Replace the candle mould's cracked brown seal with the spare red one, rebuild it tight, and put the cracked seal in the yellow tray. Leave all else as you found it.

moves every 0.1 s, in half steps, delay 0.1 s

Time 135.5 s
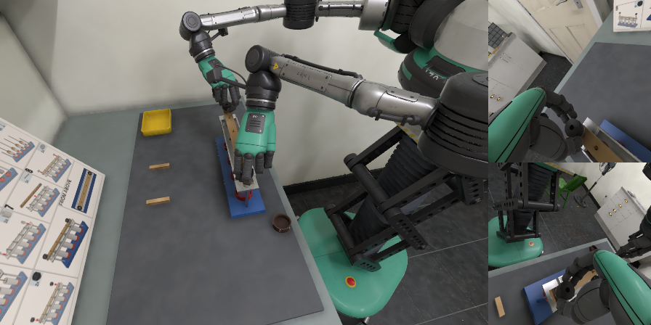C545 R485595410500600499573500432025t515526625i524566626m506566626r491540566l478539559e540544456 L500595341501600500521500598025t515474625i524433626m507434626r490460566l478461559e564537305

R500500500500518500500t501513497i499495498m500496498r500500497l501500497e511494524 L500498500500518500500t500496499i500503499m500502499
R502500499500538500500t501514496i499493498m500494497l501501497 L500500500500538500500t501489497i499505498m499504498r500500498l501500498
R503498501500568500500t501515496i499492498m500494498r500500497 L501500502500568500500t501483496i499507498m499506497r500500497e522480447
R503498501500594500500t501512497i499493499m500495499r500500497l501500498 L501500502500594500500r500500497l501500497
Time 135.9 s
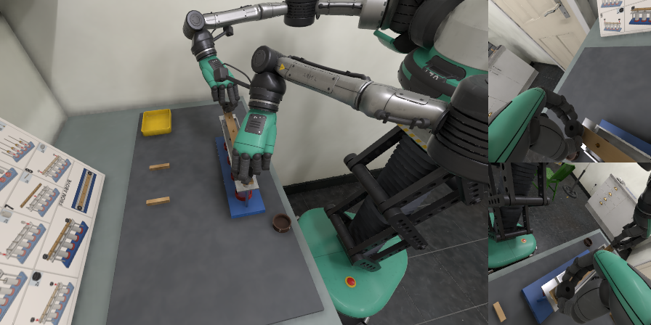C545 R485595410499600500560500420023t515527624i524566625m506565624r491540563l479540556e541543460 L500595341501600500538500592023t515473625i524435626m506435626r490460565l479461558e565536302

R503498501498610501500t502511498i499495499m500496499l500500498e561492609 L502498499500610500500t501484496i499508498m500507497r500500497
R503498501498614501500t503512497i499494498m500495498r499500497l500500498 L502500499503612501500r500500497l500500498
R503500501497610499500t503514496m500494498l500500498 L500500500503608501500r500500497l500500498e556498419
R502500499497606499500t504515496i499493498r500501497l500501498 L500500500502604499500
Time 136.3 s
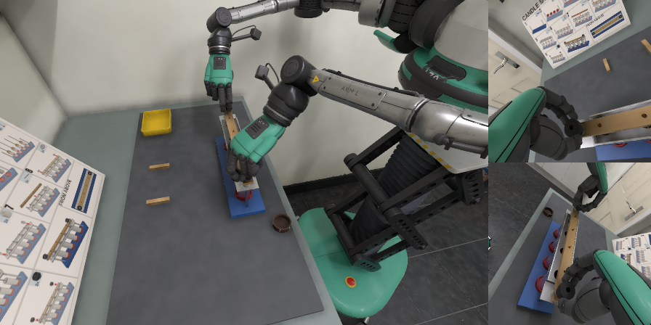C545 R485595410500600500490500400023t514527624i524565625m506566625r490540560l479540554e551542479 L500595341501600500590499543022t516472625i524435626m505435625r490460561l479461555e573533287

R502498499498600501500l500501498 L500498500500600500500t500485496r500499497l500499498
R502498499498594501500r500501498 L500500500502594499500e535506462
R502498499500592500500r500501499l500501499 L500500500503590501500l500499498e527500472
R502498499500590500500 L498500501503590501500r499499498l500499498
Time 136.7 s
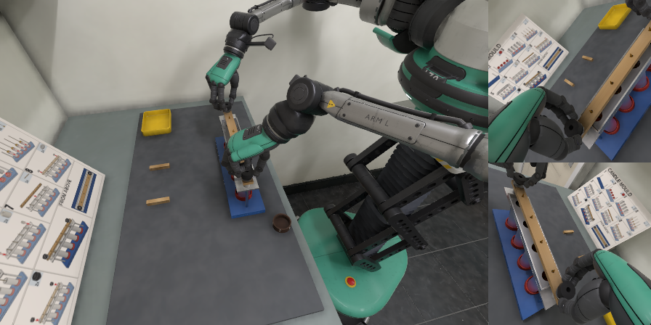C545 R485594410500600499430499428023t514528624i524565625m506566625r490541557l479541552e559539488 L500595341501600499597499477022t515472625i524436626m505435625r490459558l479460553e582534276

R502498499501592502500 L498500501503590501500
R502496499501592502500m499493497r499501499 L498498501502592499500
R501498497501594502500 L499498503500594500500m501506498r500498499e480558521
R499498498501598502500t505513497m500492497r499501499 L499498503500598500500
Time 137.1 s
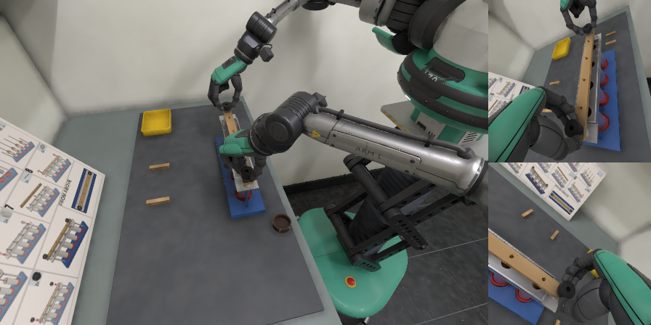C545 R485595410500600498402499483023t514528624i524566625m506566625r490542556l478542551e558538487 L500595341501600500565499424022t516473625i524436625m506436625r490458556l478459551e583538274

R499498498502606499500 L501498502502606499500
R499498498502612499500 L501498502502612499500
R501498497502614499500e444496410 L499498503502614499500t498484495
R501498497503604501500 L502498503502606499500
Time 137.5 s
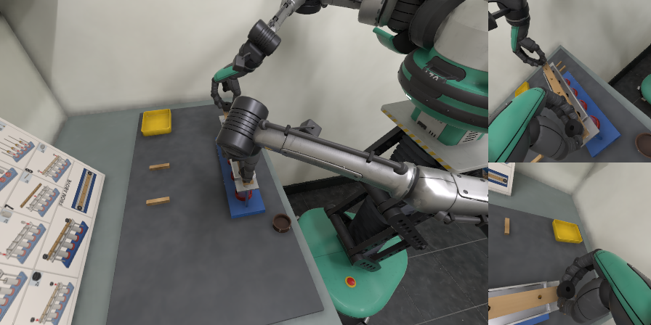C545 R485595410500600498415501553023t515528624i524566625m506566625r489542556l478542551e549538475 L500595341500600500499500400022t516473625i524436626m507436625r490457556l478459551e575547285

R501496497503586501500 L502496503501588497500e447480612
R501498497502560499500 L502496503499560498500
R501496497502530499500 L502496503497532499500
R502498499502510499500
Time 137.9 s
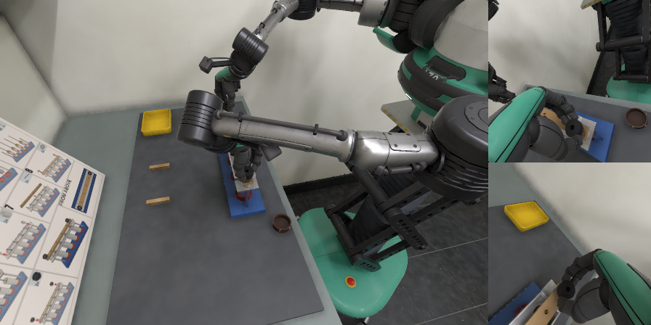C545 R485595410499600498453501588023t516528624i524566625m506566625r489542556l478542551e542538461 L500595341500600501449501414022t516473624i525436626m507436625r490457556l478459551e565545304

L502496503
L502496503499500498500
Rt502511497i499493498m500494498 Lt498488497i498506499m500504499
R499498498500498500500t501504499i500497499m500498499 L502496503499498498500t499495499i499502499m500502499
R499498498500494500500t500499500i500501500m500501500 L502496503499494498500t500501500i500499500m500499500
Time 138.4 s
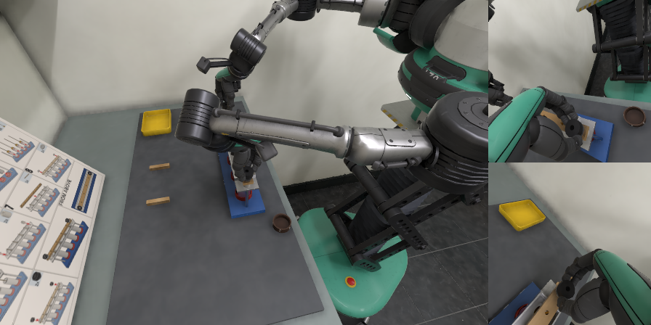C545 R485595410499600499455501589023t516528624i524566625m506566625r489542556l478542551e541538460 L500595341500600501447501415022t516473624i524436626m507436625r490457556l478459551e564545306

R500498500500482500500t500499500i500501500m500501500 L501498502499484498500t500501500
R500498500501466502500t500498500i500502500m500501500 L501498502497468499500t500501500i500498500m500498500
R500498500501438502500t500498500i500502500m500502500e522490550 L502500499497438499500t500501500i500497500m500497500
R501498502500408500500t500494500i500505500m500505500r500500501l500500501 L502500499498408501500t500503500i500494500m500494500r500501501l500500501e555504388
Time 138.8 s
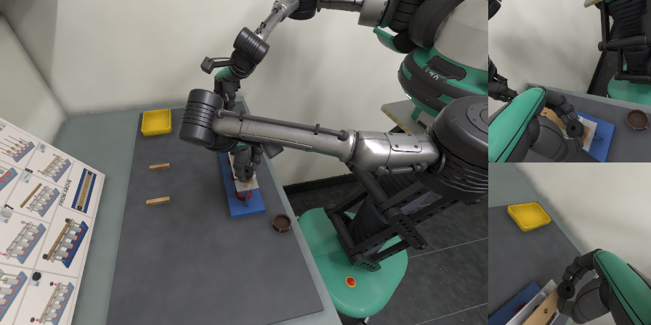C545 R485595410499600499444501583027t516526624i524568625m506568625r489542556l478542551e542538463 L500594341501600500457500410027t516476625i524434626m507435625r490457556l478459551e565545302

R502496503500392500500t500495500r500500503 L503500498501390502500t500505499i500494500m500494500r500502504
R502496503500388500500r500499503l501497504e555498586 L504498499501386502500t499503500l501502505
R501498502500392500500i499500500r500498507l500499503 L503500501501390502500t499500500r500501506l500501503
R499500503500396500500l500499502 L500500500501396502500r500501505l501502504e547464447
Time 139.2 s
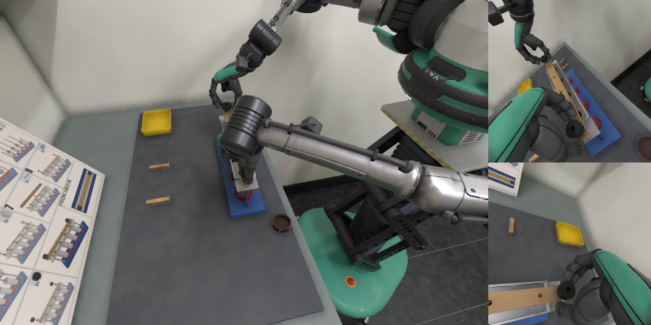C545 R485594410500600499405500530037t516521624i524573625m506573625r490542559l478541553e550537478 L500595341501600499524499403037t516480624i524428626m507428625r490459559l478459553e577545282

R499500503498402501500r500500504l500500502 L500500500501402502500r500501504l501502503
R499500503498406501500r500500502 L500500500501406502500r500500502l501501503
R500500500498408501500t499500500r500500502l501500502 L500500500500408500500i499500500r500500502
R498500501498408501500 L500500500500410500500
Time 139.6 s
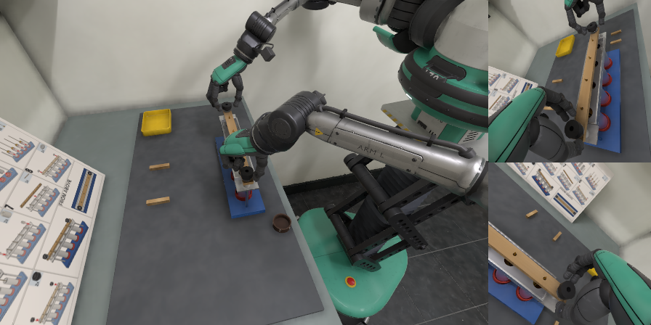C545 R485595410500600500407500463037t516521624i523573625m506573625r490540565l478540556e559538488 L500595341501600500580499440037t515479625i524427626m507428625r490460564l479462558e584538274

R497500502497408499500l500500502 L500498500498410501500l500499501
R497500502497408499500l500500502e486508486 L500498500498406501500
R497498499497404499500 L499500498498402501500l500500501
R497498499500400500500 L499500498497398499500
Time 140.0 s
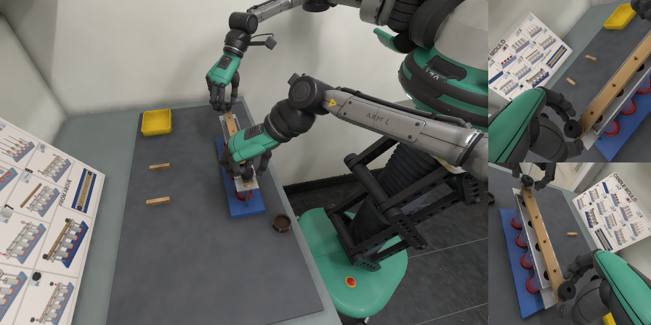C545 R485595411500600500447500415037t515521624i523573625m506573625r490540566l478540559e558540488 L500595341501600501600499498037t515479625i523427626m507428625r490460566l479461559e581534277

R499500498500394500500l501499501 L499500498497394499500
R499500498500388500500 L499500498497388499500e445502583
R499500498499386498500e437506398 L501500497497386499500
R499500498499392498500 L502498499496392498500
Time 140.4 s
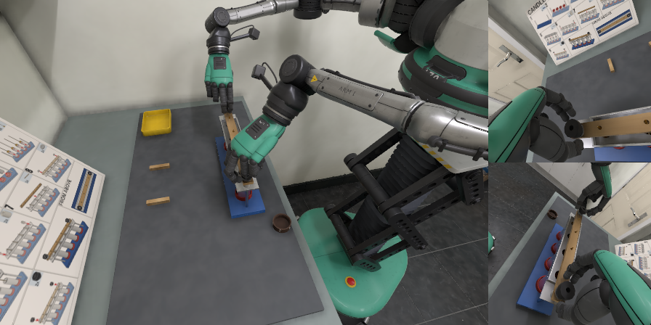C545 R485595411499600499516500401037t515521624i523573625m506573625r490540566l479539560e549543476 L500595341500600501577499564037t515479625i523427626m507428625r490460566l479461560e571535289

R499498498502412499500 L503498501498410497500
R502498499502436499500 L503500501499436498500
R503498501503468501500 L503500501499468498500
hold
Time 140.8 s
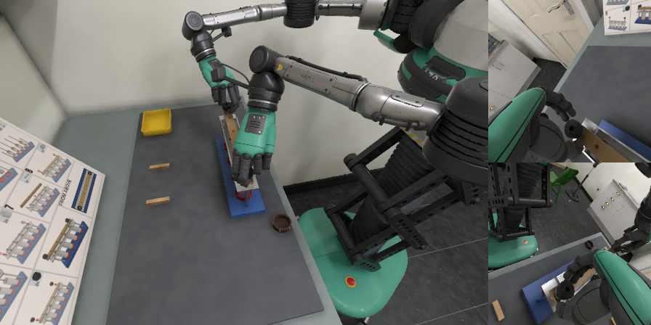C545 R485595410499600498570499429037t515521624i523573625m506573625r490540566l479539560e540543458 L500595341500600501525500597037t515479625i523427626m507428625r490460566l479461560e564538304

L503498501499498498500
R501500502502500499500
R500500500
hold
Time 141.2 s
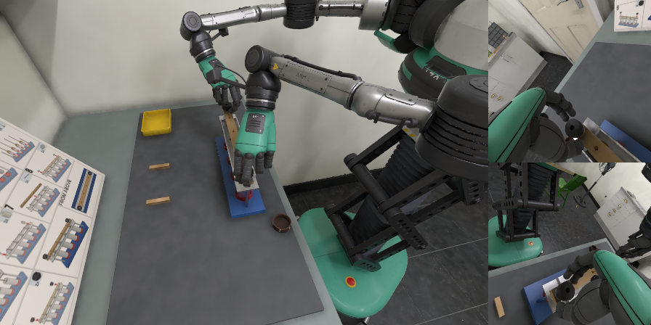C545 R485595410499600499574500432037t515521624i523573625m506573625r490540566l479539560e540543456 L500595341501600500520500598037t515479625i523427626m507428625r490460566l479461560e564538305

hold
hold
Rt500504500i500495500m500495500 L501500502500502500500t500494500i500506500m500505500
Rt500510500i500490500m500490500 Lt500489500i500511500m500510500
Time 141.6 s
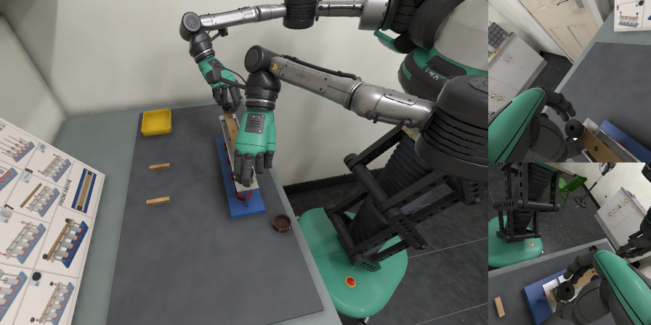C545 R485595410500600499574499432037t515521624i523572625m506573625r490540566l479539560e540543456 L500595341501600500520500598036t515479625i523427626m507428625r490460566l479461560e564538305

R500500500500502500500t500503500i500499500m500499500 L500500500500504500500t500496499i500502499m500502499
R500500500500508500500t501507499i500497499m500497499r500500498l500501498 L502500499500506500500t501492498i500504499m499503499r500500498l500499498
R500500500500520500500t501512497i499496498m500496498r500500497l501500497 L502498499500520500500t501487496i499505498m499505498r500500497l501500497
R503498501500538500500t501514496i499494498m500494497l501500497 L500498500500536500500t501486496i499507498m500507498r500500497l501500497e512484471
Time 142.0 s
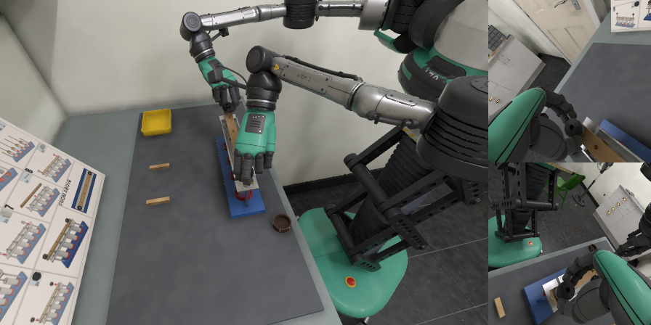C545 R485595410500600499571500430025t515527624i523567625m506567625r490540565l479539559e540543456 L500595341501600500524500597024t515473624i524433625m506433625r490460565l479461559e564538305

R503498501500568500500t501514496i499493498m500495498r500500497l501500497e531496578 L499498498501568502500i499507498r500500497l501499497
R502498499500594500500t502513497r500500497 L499498498501594502500r500500497l501500498
R503498498498610501500r500500497l500500498 L502498499500610500500r500500497l500500498
R503498498498612501500t503513497i499494499r500500497l500500498e563486598 L500498500500612500500t501486497r500500497l500500498e554490416
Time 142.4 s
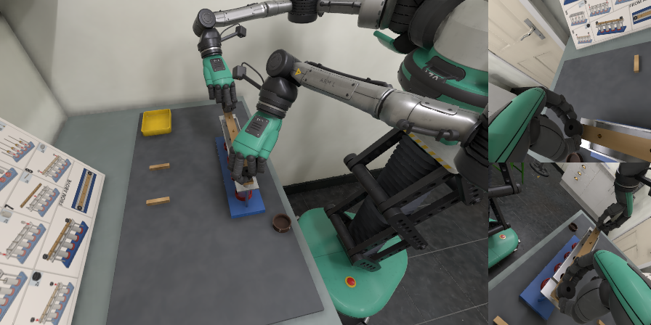C545 R485595411500600500529500404023t514528624i523566625m507566624r490540561l479539555e545543469 L500595341501600500567500574023t515472624i523435625m506434625r490460561l479460555e568535295

R502498499498610501500l500500498 L500498500502610499500
R502498499497606499500t504513497r500501497l500501498 L500498500503606501500r500499498l500499498
R502498499498600501500 L500498500503600501500e547508444
R502498499498596501500 L498498501503596501500
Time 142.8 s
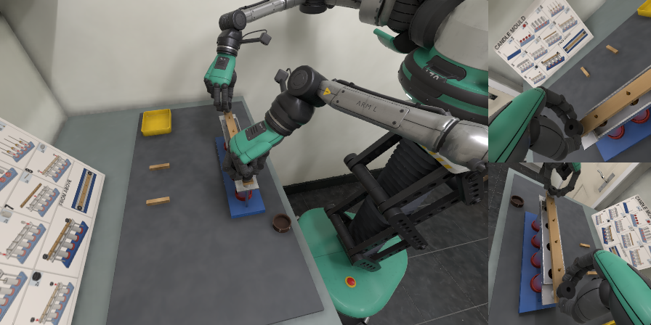C545 R485595411500600500456500410023t514528624i523566625m507566624r490540558l478540553e556540485 L500595341501600499600499509022t515472624i523434625m506434625r490460558l479460553e578535280

R502498499498592501500r500501499l500501499 L498498501503592501500r499499499l500499499e523496477
R502496499498590501500 L499500503503590501500
R502496499501590502500e488504489 L499498503503590501500
R501498497501592502500t504512497i499493498m499494498r500501499l500501499 L499498503503592501500r500499499
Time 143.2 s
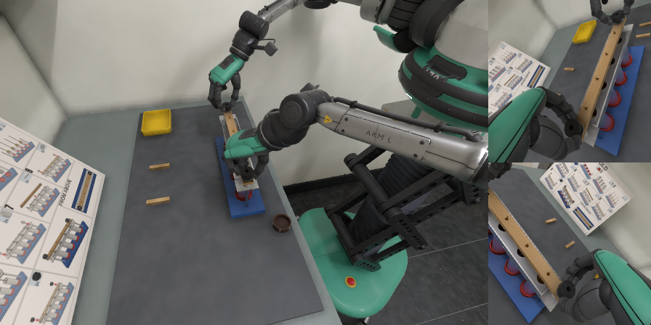C545 R485595411500600499412500453023t514529624i523566625m507566625r490541557l478541552e560537489 L500595341501600499586499448023t514472624i523435625m506434625r490459557l478459552e584535274

R501498497501594502500 L499498503503594501500e478560522
R499496498500598500500 L499496503500598500500
R499496498500606500500 L499498503502604499500
R499498498501612502500e441494415 L501498504502610499500
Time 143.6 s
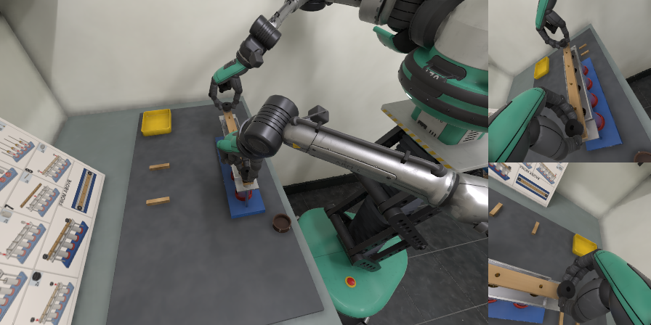C545 R485595410500600498401500516022t514529624i523566625m506566625r490542556l478542551e554537483 L500595341500600499537499407023t516473625i523435625m506435625r490458556l478459551e581544277

R499498498503614501500 L501498504502614499500
R499496498503606501500e452498410 L502498503502606499500
R499496498502588499500 L503496505501588497500
R500496500502560499500 L503496505499562498500
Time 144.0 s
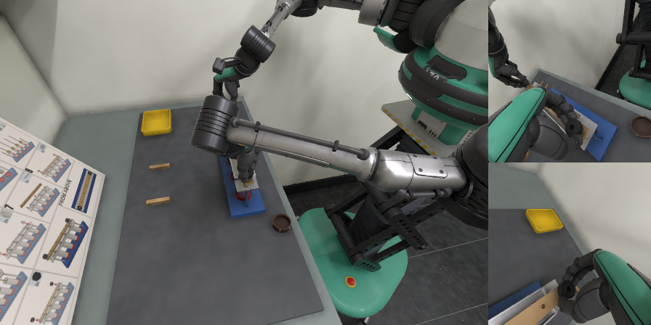C545 R485595410499600498438501579022t515529624i523566625m506566625r490542556l478542551e544537467 L500595341500600501465501406023t516473625i523435625m507435625r490458556l478459551e568547295

R502496499502530499500 L503496505497532499500
Le492490520
hold
Lt498485496m500504499r500499499
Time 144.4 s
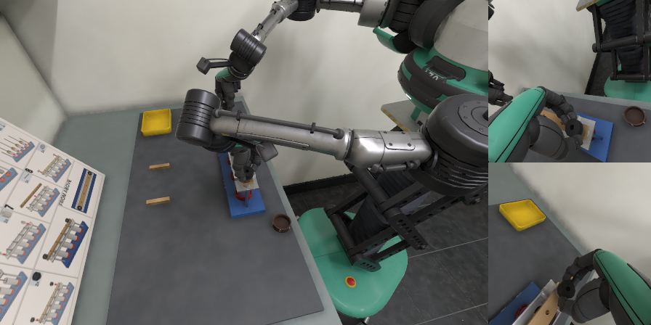C545 R485595410499600499455501589022t515529624i523567625m506566625r490542556l478542551e541538460 L500595341500600500447500415023t516473625i523435625m507435624r490458556l478459551e564546306

Rt502510498i499494499m500496499r500501500 Lt498488497i500504499m500503499
R500496500500498500500t501504499i500498499m500498499 L502496503499498498500t499495499i500502500m500501500
R500498500500496500500t500499500i500501500m500501500r500499500 L502498503499496498500t500501500i500499500m500499500r500501500
R500498500500484500500t500498500r500499500 L502498503499484498500t500501500m500499500
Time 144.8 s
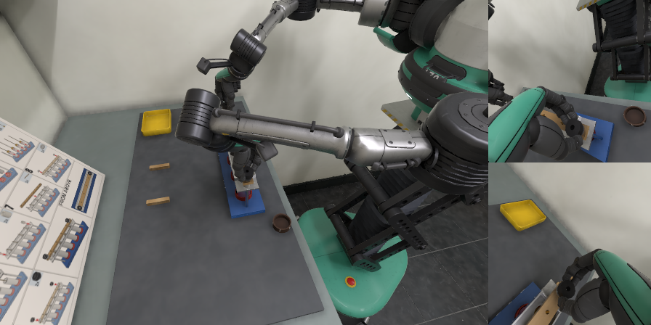C545 R485595410500600499454501589024t515529624i524568625m506567625r490543556l478542551e541538460 L500595341500600500448500415024t516474625i524434625m507435625r490457556l478459551e564545306

R501498502500468500500t500498500i500502500m500502500 L504498502499468498500t500501500i500498500m500498500
R501498502500436500500t500498500i500502500m500502500 L502500499499436498500t500501500i500497500m500497500e537508415
R501498502500408500500t500494500i500505500m500505500r500500501l500500501 L502500499500408500500t500504499i500494500m500495500r500500501l500500501
R502498503500392500500i500503500r500500503l500498504e550490589 L503500498500390500500t500504499i500496500m500495500r500502503e568498385
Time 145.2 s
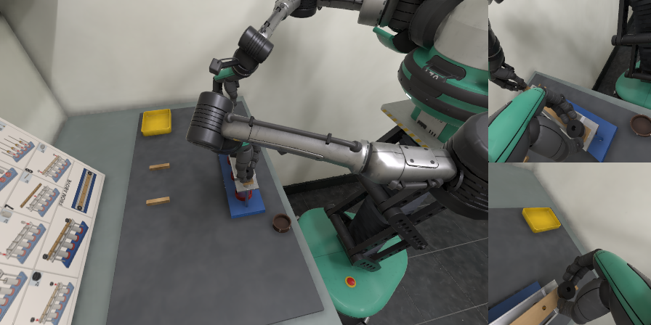C545 R485595410500600499429500570029t515526624i524570625m506569625r490542556l478542551e543537465 L500595341501600500476500403030t516477625i524432625m507432625r490458556l478459551e567546298

R502498503498388501500m501502500r500499504l500499503 L504498499501388502500t499503499i500497500r500501506l501502505
R502498503498390501500r500499507l501499504 L503500501501390502500t499500500r500501504l500501503
R502500503498396501500l500500503 L501500502501396502500r500500503l501502504
R499500503498402501500r500500504l500500503e546502547 L500500500500402500500r500500502l501502503e533458463
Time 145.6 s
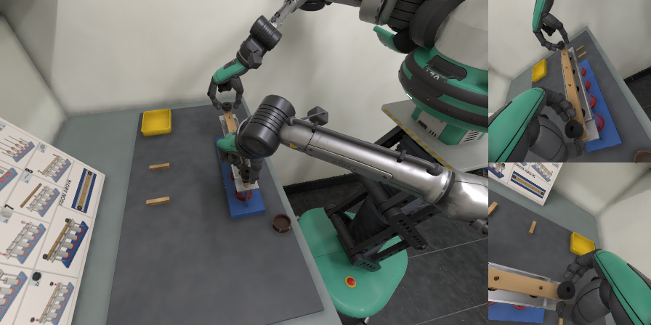C545 R485594410500600500400500502036t515521624i524572625m506572625r490541562l478540555e553537481 L500595341501600500549499413037t516480624i524428625m507428625r490460561l478460555e580544278

R498500501498406501500 L499500498500406500500r500500502l501501503
R498500501498408501500r500500502l501499503 L500500500500408500500r500500502
R501502502497408499500 L501500502499410503500r500500502
R498500501497410499500 L500498500498410501500r500500502l500500501
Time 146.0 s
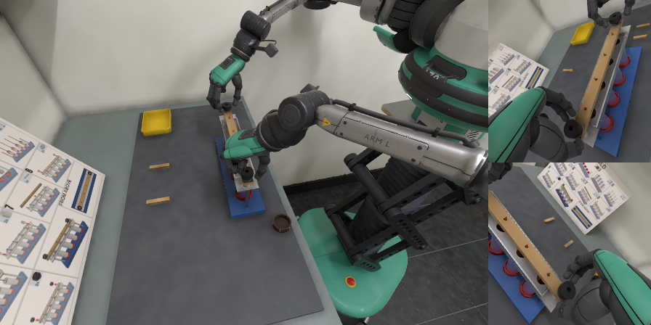C545 R485595410499600500419499442036t515521624i524572625m507572625r490541566l478540559e559537489 L500595341501600501592499460036t515479624i524428625m507428625r490460564l479461558e584537274

R497498499497408499500 L499498498498406501500
R497500499500404500500 L499498498498402501500
R498500501500400500500 L499500498498398501500
R500500500500394500500e448514436 L500500500499394498500e446500570
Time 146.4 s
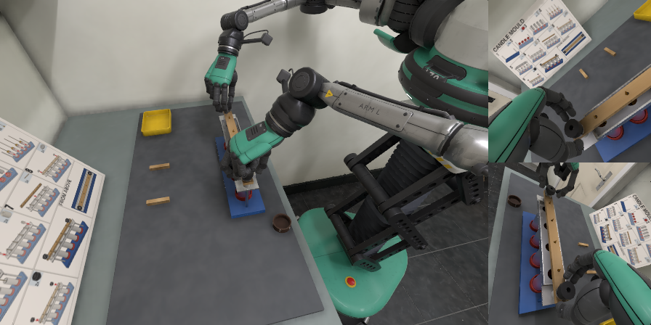C545 R485595410499600500470500405036t515521624i524572625m507572625r490541566l479539560e557540486 L500595341500600501597500523036t515479624i524428625m507428625r490460566l479461559e579535279

R499500498499388498500 L500500500499388498500
R499500498499386498500 L500500500496386498500
R499500498499392498500e445502392 L502500499496392498500e456512592
R500500500500412500500 L502500499498410497500
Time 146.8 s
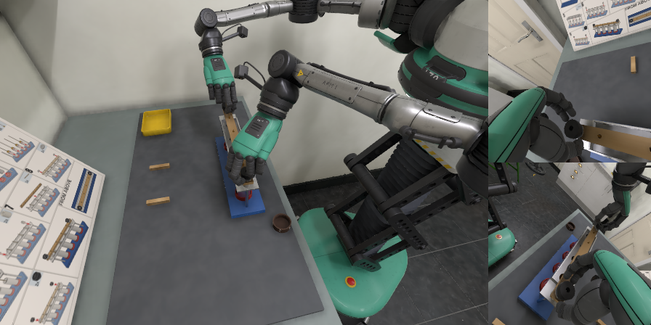C545 R485595410499600498544499410036t515521624i524572625m507572625r490541566l479539560e546544471 L500595341500600501555500584036t515479624i524428625m507428625r490460566l479461559e569537294

R500496500503436501500 L504498499499436498500
R503498501503466501500 L506500501499466498500
hold
R501500502
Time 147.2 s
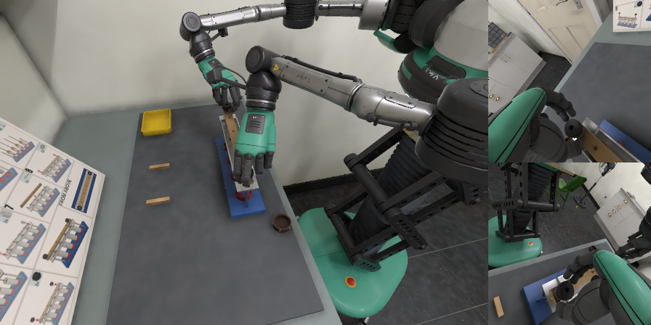C545 R485595410499600498574499433036t515521624i524572625m507572625r490541566l479539560e540543456 L500595341500600500520500598036t515479624i524428625m507428625r490460566l479461559e564539305

hold
hold
hold
R500500500502502499500t500504500i500496500m500496500 Lt500495500i500503500m500504500
Rt500510500i500490500m500490500 L502498499500502500500t500490500i500509500m500509500
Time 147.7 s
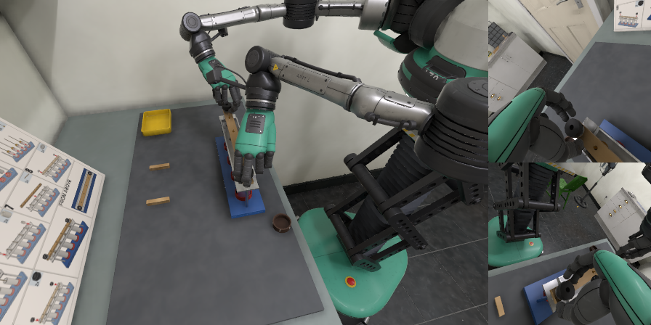C545 R485595410499600499574500433036t515521624i524572625m507572625r490541566l479539560e540543456 L500595341500600500520500598036t515479624i524428625m507428625r490460566l479461559e564539305

R500500500500504500500t500503500i500499500m500499500 L500498500500504500500t500498500i499500500m499500500
R502498499500506500500t501507498i500497499m500497499r500500498l500500499 L500500500500508500500t500494499i499502500m500502500r500500499l500499499
R502498499500520500500t501512497i499496498m499496498r500500497l500500497 L500500500500520500500t500489497i499504499m500503499r500500497l501500498
R502500499500538500500t501514496i499494498m499494498l501500497 L500500500500536500500t501486496i500506498m500506498l501500497
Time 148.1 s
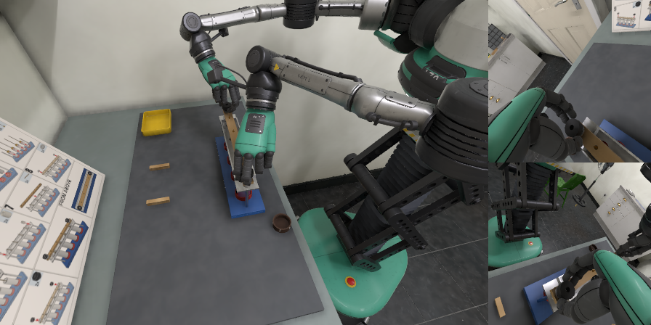C545 R485595410500600499572500431027t515526624i524568625m507568625r490541566l479539559e540543456 L500595341500600500523500597028t515474624i523431625m506431625r490460565l479461559e564539305

R503500501500568500500t501512497i499496499m500496499r500500497e531498578 L501498497500566500500i500505499r500500497l501500497e523482444
R503498501498594501500t502508499i500497500m500498500r499500497l501501498 L501498497500594500500t501487497i500506499m500506498r500500497
R503498501498610501500t502509498m500498499l500500498 L501498497500610500500r500500497l500500498
R503498498498612501500t503511497i500496499m500496498r500500497l500500498e563488595 L499498498503612501500r500500497l500500498e554490411
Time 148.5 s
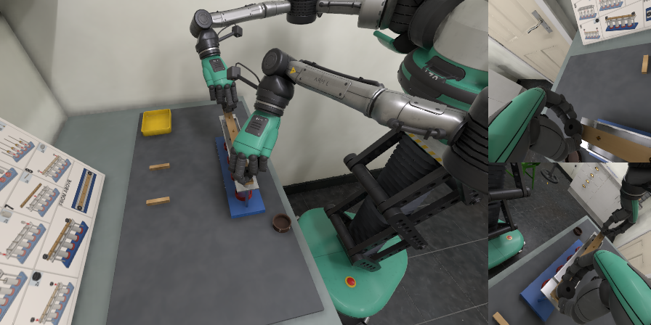C545 R485595410500600500537500407024t514528624i523566625m506566625r490541562l479540556e545543470 L500595341501600500560500580023t516472624i524434625m506434624r490460562l479461556e568536295

R503500498500610500500t503512497i499495499m500495498l500500498 L500498500503610501500l500499498
R503498498498606501500r500501497l500501498 L500498500503606501500i499504499r500499497l500499498
R502500499498600501500t503514497i499494499m500495499l500501498 L498500501503600501500
R502498499498594501500r500501498l500501498 L498500501503596501500e537504461
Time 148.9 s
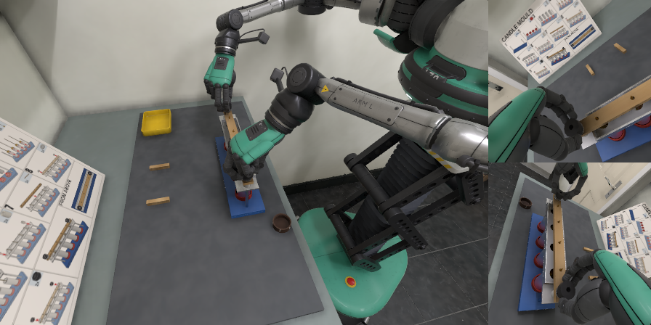C545 R485595411500600500464500407023t514528624i523566625m506566624r490541559l479540553e556540485 L500595341501600500598499518022t516472624i524434625m506434625r491460558l479460553e578536280

R502498499498592501500r500501498 L498500501501592502500r499499499l500499499e523494477
R502498499498590501500 L498500501503590501500
R502498499500590500500 L498498501502590499500
R501498497500592500500t504512497i499493498m500493498r499501499 L498498501502592499500t500486496m500504499r500499499l500499499
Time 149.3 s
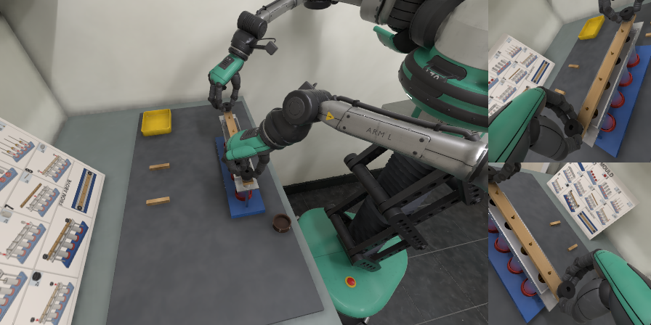C545 R485595411500600499416499446023t513529624i524567625m506567625r490542556l478541551e560537489 L500595341501600499589499455022t516472624i523434625m506434624r490459557l478459552e584536274

R501498497501594502500 L499498503503594501500
R499498498501598502500 L499498503503598501500
R499498498502606499500 L499498503502606499500
R499498498502612499500e439494413 L501498504502612499500
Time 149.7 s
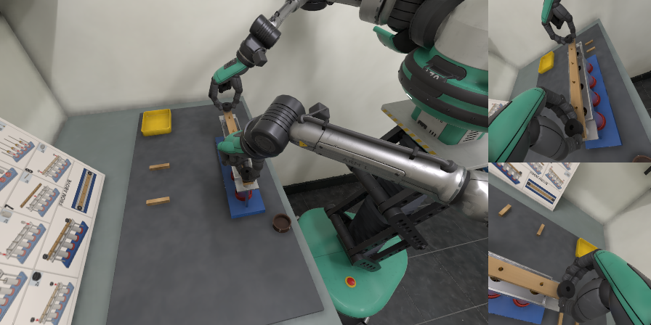C545 R485595410499600498400500507023t514529624i524567625m506567625r490543556l478541551e554537483 L500595341500600499545499411022t517472624i523434625m506435625r490458556l478458551e581543277

R498500497502614499500 L499498506503614498500
R499498498503604501500e452496410 L502498506501604497500t498487496r500499500
R501498497503586501500 L502498506501586497500
R501498497502560499500 L502496506499562498500
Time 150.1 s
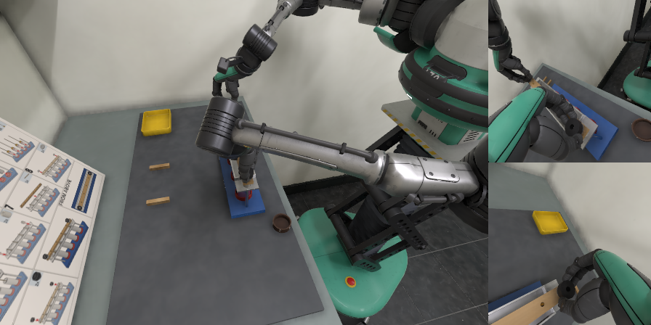C545 R485595410499600498432501574023t514528624i524567625m506566625r489543556l478541551e544537467 L500595341500600500472500404022t517472624i524434625m506435625r490458556l478458551e568546295

R499498498502532499500 L503496505499532498500
hold
hold
hold
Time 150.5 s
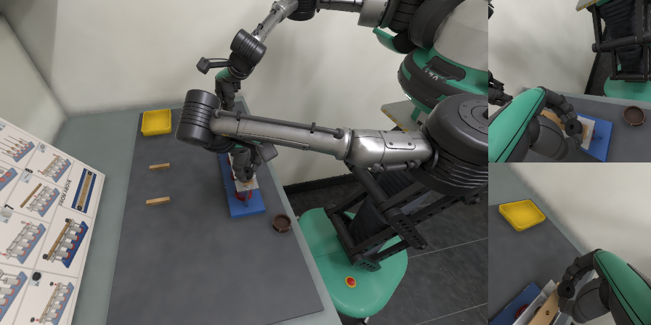C545 R485595410499600499455501589023t514528624i524567625m506566625r489543556l478541551e541538460 L500595341500600500447500415022t517472624i524434625m506435625r490457556l478458551e564545306

R500498500500496500500t502507498i499496499m500496498 L503496505499498498500t498493498i500503499m500502499
R500498500500492500500t500501500i500499500m500499500 L503496505499494498500t500499500i500501500m500501500
R500498500500480500500t500499500i500501500m500501500 L503498505499482498500t500501500i500499500m500499500
R500498500500464500500t500499500i500502500m500502500 L502498503500466500500t500501500i500498500m500498500
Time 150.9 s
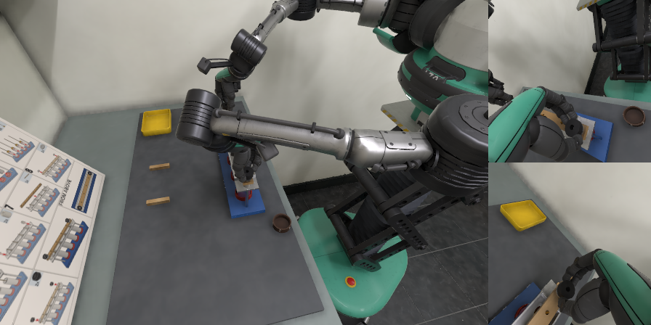C545 R485595410499600499453501588024t514528624i523567625m506567625r489543556l478541551e541538461 L500595341500600500449500414024t517473624i524434625m506434625r490457556l478458551e564545305

R500498500500434500500t500498500i500502500m500502500 L500500500500434500500t500500499i500497500m500497500e537504415
R501498502500408500500t500497500i500503500m500503500e536486572 L500500500500406500500t500500499i500496500m500497500
R502498503500392500500t500494500i500504500m500505500r500498502l500499502 L504500499500390500500t500503500i500496500m500495500r500501502l500501501
R504498502500388500500m500504500r500498506l500499503 L504498499501386502500t499504500r500501504l501502505
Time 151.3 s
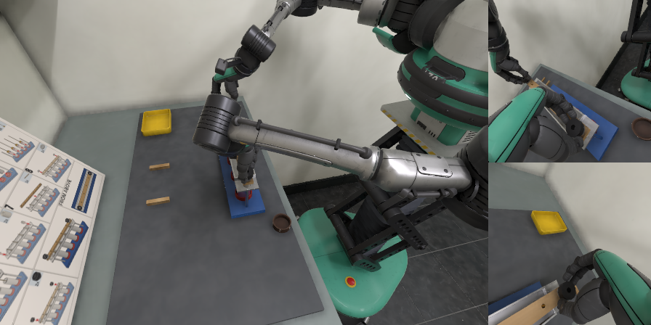C545 R485595410500600499422501562029t514525624i524570625m506569625r489543556l478541551e545537470 L499595341501600499487499401029t517476624i524431625m506432625r490457556l478458551e570546291

R502500503500390500500t501497500m500502500r500500505 L503500501501390502500i500498500r500503505l500501504
R499500503498396501500r500500503l501499505 L500498500501396502500t499501500r500502506l501502504e545466448
R499500503498402501500r500500502 L500500500501402502500r500500504l501502503
R499500503498406501500r500500502l501499504 L500500500501408502500r500499503l501501503
